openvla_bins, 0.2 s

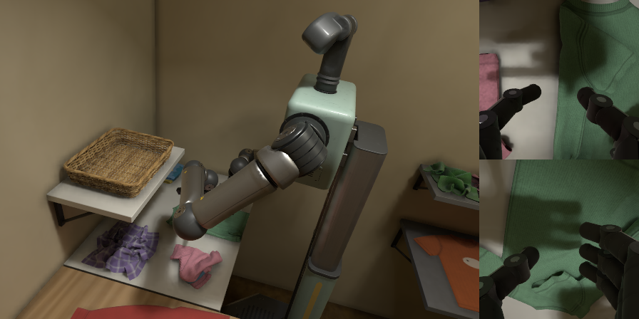R -67 218 1458, -28 80 53, 18 59 -79, 40, tips 0 -30 145, 23 28 147, 0 28 147, -23 28 146. L -195 232 1331, -34 68 65, 26 -60 76, 36, tips 0 28 145, 23 -103 129, 0 -26 146, -23 -101 131. Base. Camera 1833, 13 -84 -53

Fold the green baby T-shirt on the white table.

124 120 138 133 118 123 81 128 128 128 128 128 128 128 128 128 128 128 128 128 128 128 128 128 128 73 128 128 128 128 128 128 128 128 128 128 128 128 128 128 128
